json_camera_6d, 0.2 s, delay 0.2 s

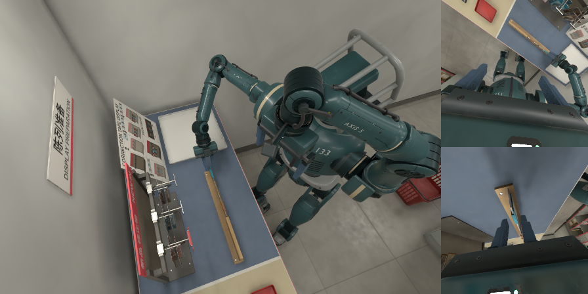R -52 100 1155, 20 90 39, 95 -28 17, 26. L 139 22 562, 1 55 84, -64 -64 43, 110. Base. Camera 1106, -1 -55 -84
{"right": {"position": [-0.052, 0.100, 1.155], "rotation": [-0.257, -0.332, 0.908, 0.946, -0.277, 0.166], "gripper": 0.026}, "left": {"position": [0.139, 0.022, 0.562], "rotation": [-0.767, 0.541, -0.346, -0.642, -0.637, 0.427], "gripper": 0.110}, "base": [0.000, 0.000, 0.000]}

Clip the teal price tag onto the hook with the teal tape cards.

{"right": {"position": [-0.050, 0.114, 1.177], "rotation": [-0.255, -0.332, 0.908, 0.947, -0.278, 0.164], "gripper": 0.021}, "left": {"position": [0.139, 0.022, 0.562], "rotation": [-0.767, 0.541, -0.346, -0.642, -0.637, 0.427], "gripper": 0.110}, "base": [0.000, 0.000, 0.000]}
